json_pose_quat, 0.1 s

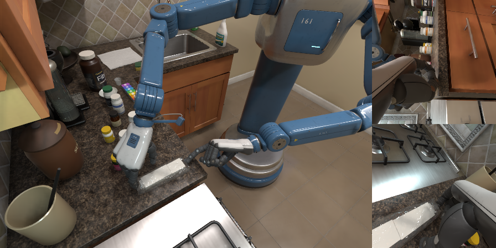R 859 -574 31, -7 1 -100, 97 -23 -7, 55, tips 21 14 177, 21 119 178, 9 62 106, -14 57 94, -30 56 85. L 797 -351 7, 69 -37 -62, 26 93 -25, 0, tips 47 -111 134, 41 -156 172, 8 -57 91, -14 -53 83, -31 -53 77. Camera 1181 -356 642, -69 -15 -70, -23 97 2
{"right": {"position": [0.859, -0.574, 0.031], "rotation": [0.026, -0.783, -0.621, 0.024], "gripper": 0.055, "thumb": [0.021, 0.014, 0.177], "index": [0.021, 0.119, 0.178], "middle": [0.009, 0.062, 0.106], "ring": [-0.014, 0.057, 0.094], "little": [-0.030, 0.056, 0.085]}, "left": {"position": [0.797, -0.351, 0.007], "rotation": [0.398, 0.071, 0.898, -0.172], "gripper": 0.000, "thumb": [0.047, -0.111, 0.134], "index": [0.041, -0.156, 0.172], "middle": [0.008, -0.057, 0.091], "ring": [-0.014, -0.053, 0.083], "little": [-0.031, -0.053, 0.077]}}

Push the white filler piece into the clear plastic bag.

{"right": {"position": [0.854, -0.571, 0.031], "rotation": [0.027, -0.783, -0.621, 0.025], "middle": [0.009, 0.062, 0.105], "ring": [-0.014, 0.057, 0.093], "little": [-0.030, 0.056, 0.084]}, "left": {"position": [0.791, -0.344, 0.007], "rotation": [0.398, 0.071, 0.899, -0.171], "middle": [0.007, -0.056, 0.092], "little": [-0.031, -0.053, 0.078]}}
